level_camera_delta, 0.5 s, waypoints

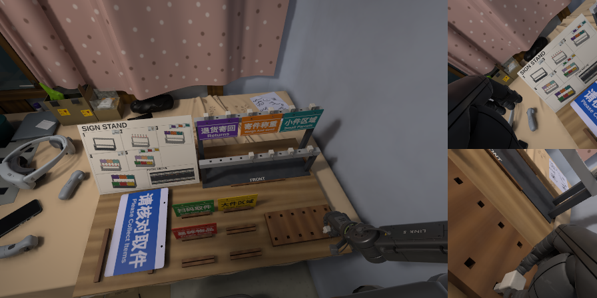R 364 728 247, 11 99 2, -14 0 99, 8, tips 13 24 104, 13 52 106, 6 38 53, -8 35 49, -18 34 44. L -411 239 81, 0 100 0, 14 0 -99, 81, tips 13 10 103, 18 -89 104, 3 -90 105, -11 -90 102, -24 -88 86. Base. Head -8 50. Camera 821, 0 77 64, 100 0 0

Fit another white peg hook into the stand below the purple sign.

R435442536500500500492t501513497i502487496m500500499r500501499l500500500 L500500499
